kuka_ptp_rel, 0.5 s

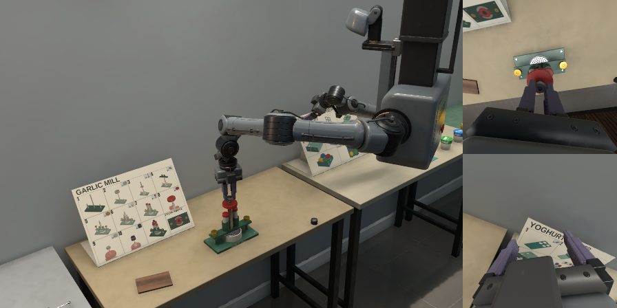R joints 20 49 -28 134 23 -100 2, 514 -337 1140, 71 -40 -58, -3 -84 54, 94. L joints 106 42 -121 81 -72 14 -96, 563 343 1018, 1 0 -100, -70 -72 0, 21. Torso joints 479. Base. Camera -252 1641 1919, 47 -77 -43, -86 -51 -4

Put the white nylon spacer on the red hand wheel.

L: PTP_REL {A1 -1.58, A2 -0.20, A3 -0.16, A4 -0.53, A5 1.35, A6 -0.74, A7 0.00}
L: GRIP(0.0)
